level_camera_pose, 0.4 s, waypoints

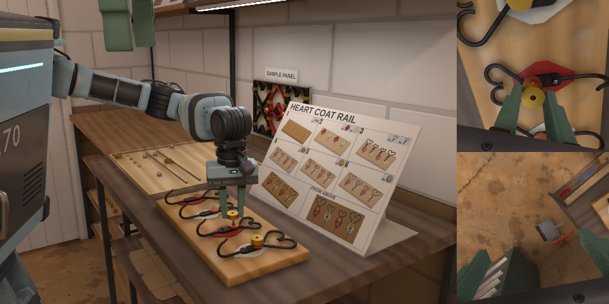R -87 -1 376, 0 100 0, -4 0 100, 110. L 3 391 826, 0 100 0, -99 0 -15, 27. Base. Camera 457, 0 29 96, 100 2 0
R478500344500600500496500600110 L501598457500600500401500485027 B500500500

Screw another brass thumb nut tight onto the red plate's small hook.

L501598456500600500401500485016
